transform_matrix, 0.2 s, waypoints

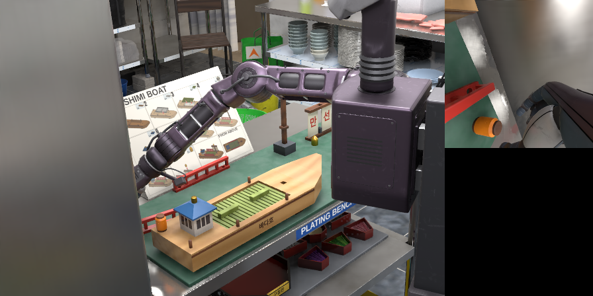R 685 22 902, 54 -19 -82, 33 94 0, 27, tips 13 12 104, 12 66 105, 5 36 62, -8 34 55, -18 33 50. Base. Camera -238 1085 1673, 46 -78 -42, -88 -47 -7
matrix: -0.772 0.330 0.543 0.685 0.272 0.944 -0.187 0.022 -0.575 0.003 -0.818 0.902; gripper: 0.027; thumb: 0.013 0.012 0.104; index: 0.012 0.066 0.105; middle: 0.005 0.036 0.062; ring: -0.008 0.034 0.055; little: -0.018 0.033 0.050
base: 0.000 0.000 0.000

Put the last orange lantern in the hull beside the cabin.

matrix: -0.766 0.348 0.541 0.689 0.288 0.938 -0.194 0.020 -0.575 0.007 -0.818 0.896; thumb: 0.012 0.012 0.104; index: 0.012 0.067 0.106
